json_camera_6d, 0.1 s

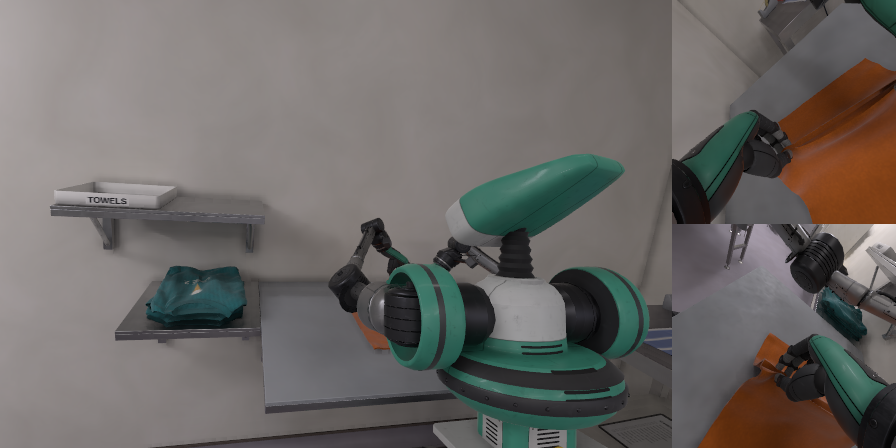R 254 251 1087, -8 98 17, -97 -4 -24, 2, tips 18 44 122, 23 61 126, 4 60 126, -12 54 122, -28 56 109. L 213 210 1289, -9 98 19, -97 -4 -23, 1, tips 16 -44 122, 20 -61 126, 4 -58 125, -13 -54 122, -27 -55 109. Base. Camera 1354, 9 -98 -19
{"right": {"position": [0.254, 0.251, 1.087], "rotation": [0.224, 0.187, -0.956, -0.971, -0.037, -0.235], "gripper": 0.002, "thumb": [0.018, 0.044, 0.122], "index": [0.023, 0.061, 0.126], "middle": [0.004, 0.060, 0.126], "ring": [-0.012, 0.054, 0.122], "little": [-0.028, 0.056, 0.109]}, "left": {"position": [0.213, 0.210, 1.289], "rotation": [0.213, 0.203, -0.956, -0.973, -0.041, -0.226], "gripper": 0.001, "thumb": [0.016, -0.044, 0.122], "index": [0.020, -0.061, 0.126], "middle": [0.004, -0.058, 0.125], "ring": [-0.013, -0.054, 0.122], "little": [-0.027, -0.055, 0.109]}, "base": [0.000, 0.000, 0.000]}

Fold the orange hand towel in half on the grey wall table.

{"right": {"position": [0.257, 0.230, 1.083], "rotation": [0.225, 0.186, -0.957, -0.971, -0.036, -0.235], "gripper": 0.000, "thumb": [0.020, 0.069, 0.109], "index": [0.020, 0.042, 0.118], "middle": [0.004, 0.050, 0.121], "ring": [-0.012, 0.054, 0.122], "little": [-0.028, 0.056, 0.109]}, "left": {"position": [0.216, 0.190, 1.286], "rotation": [0.213, 0.203, -0.956, -0.973, -0.042, -0.226], "gripper": 0.000, "thumb": [0.019, -0.068, 0.109], "index": [0.020, -0.041, 0.118], "middle": [0.005, -0.050, 0.121], "ring": [-0.013, -0.054, 0.122], "little": [-0.027, -0.055, 0.109]}, "base": [0.000, 0.000, 0.000]}
